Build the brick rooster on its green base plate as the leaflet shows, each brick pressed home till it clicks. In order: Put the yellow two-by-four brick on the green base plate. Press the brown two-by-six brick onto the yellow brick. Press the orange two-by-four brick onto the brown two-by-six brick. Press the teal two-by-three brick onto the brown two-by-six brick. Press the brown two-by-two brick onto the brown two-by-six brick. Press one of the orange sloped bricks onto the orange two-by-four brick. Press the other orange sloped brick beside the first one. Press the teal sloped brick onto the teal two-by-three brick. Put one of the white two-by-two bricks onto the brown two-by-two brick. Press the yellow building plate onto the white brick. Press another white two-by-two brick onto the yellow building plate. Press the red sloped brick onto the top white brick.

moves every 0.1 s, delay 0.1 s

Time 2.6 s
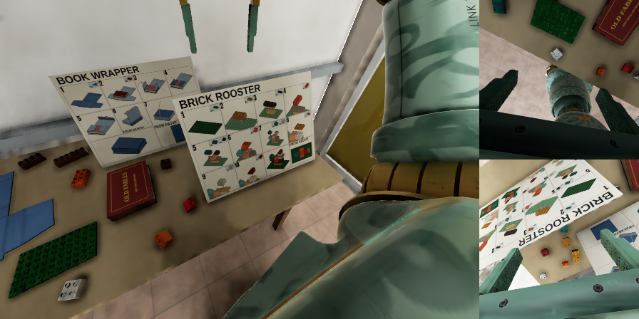C549 R493523351498600499401498488110e558492328 L408538258500600501575499566110e390498188 E459549

hold
hold
hold
R500499499
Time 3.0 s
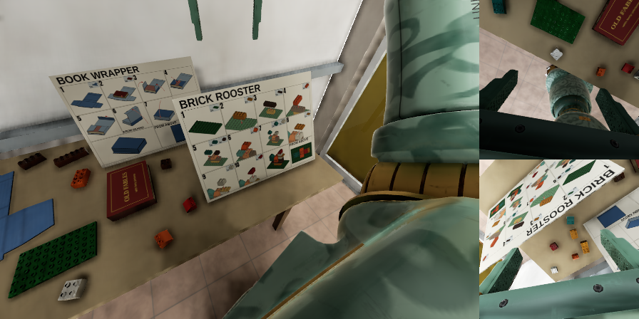C549 R495520355500600499400500497110e556490326 L408538258500600501575499566110e390498188 E459549

R500495499e501494498 L501495499e503493498
R501488498501500501500e501486494 L501488498e506484496
R502480497e501479492 L502481497501500501500e508477495
R502476498e499475491 L502476498e509474496
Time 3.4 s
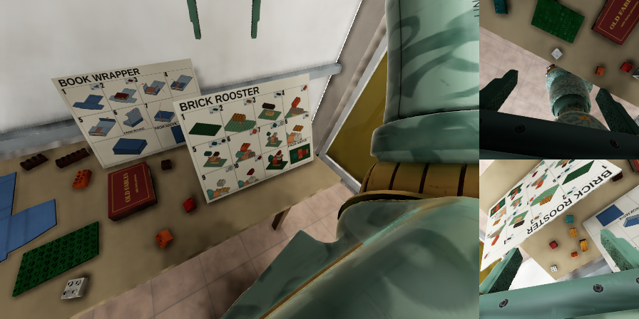C549 R494519356500600500400500497110e555490326 L408537258500600501575499566110e391497188 E459549

R501471499e496471489 L501471499e511470497
R501474499e495474490 L500474499e510472498
R500479499e497478493 L500479500e507477498
R500480500e497479494 L500480500e506478499
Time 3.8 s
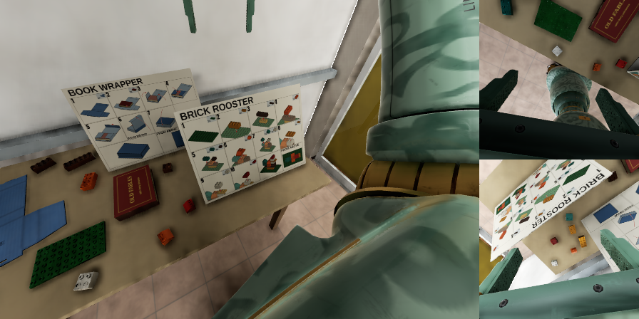C549 R491517359500600500400500497110e551488326 L405535262499600501575500566110e392495190 E459549

R500479500e497478494 L500479500e506478498
R500479500e496478493 L501479499e506477499
R500480500e497479494 L500480500e506478499
R500481500e497480495 L500481500e506479500
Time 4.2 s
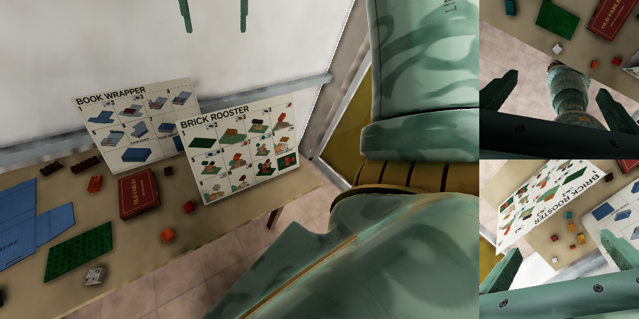C549 R488518363500600500400500497110e546488326 L402536265500600501575499566110e392494193 E459549

R500481501e496480495 L500481500e505479500
R500481501e495479494 L500480500500500500500e505479500
R500483500e496481496 L499483500e504481500
R499490500e498486498 L499490500500500499500e502485500
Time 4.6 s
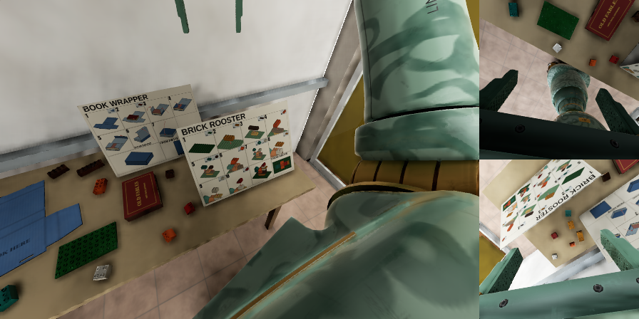C549 R485519366500600500400500497110e542488327 L399537268500600501575500566110e391494196 E459549

R499497501500500500500e498492500 L500497501
Re499499501
hold
hold
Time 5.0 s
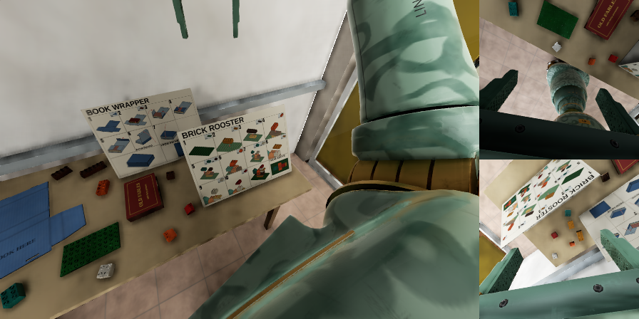C549 R484521367500600500400500497110e540488327 L398539270501600501575499566110e391494197 E459549

hold
B500499501
B500495509
B500488522
